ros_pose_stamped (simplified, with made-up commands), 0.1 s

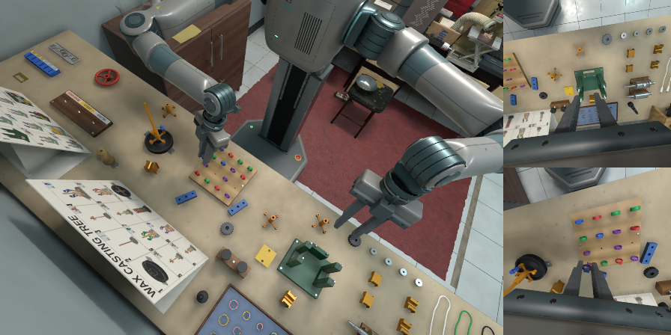R 603 -17 945, 21 -7 -97, 35 94 1, 21. L 604 454 1119, 26 0 -97, 0 100 0, 35. Base. Camera 906 287 1696, -44 -18 -88, -58 81 12
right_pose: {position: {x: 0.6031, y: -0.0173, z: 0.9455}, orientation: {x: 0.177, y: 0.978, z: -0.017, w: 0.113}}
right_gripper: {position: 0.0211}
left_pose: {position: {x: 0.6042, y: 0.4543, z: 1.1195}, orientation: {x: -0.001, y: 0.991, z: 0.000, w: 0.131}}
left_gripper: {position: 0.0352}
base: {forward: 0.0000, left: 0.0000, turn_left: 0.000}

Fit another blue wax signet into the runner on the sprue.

right_pose: {position: {x: 0.6143, y: -0.0787, z: 0.9468}, orientation: {x: 0.408, y: 0.906, z: -0.044, w: 0.105}}
right_gripper: {position: 0.0001}
left_pose: {position: {x: 0.6043, y: 0.4544, z: 1.1195}, orientation: {x: -0.001, y: 0.991, z: 0.000, w: 0.131}}
base: {forward: 0.0000, left: -0.0001, turn_left: 0.000}
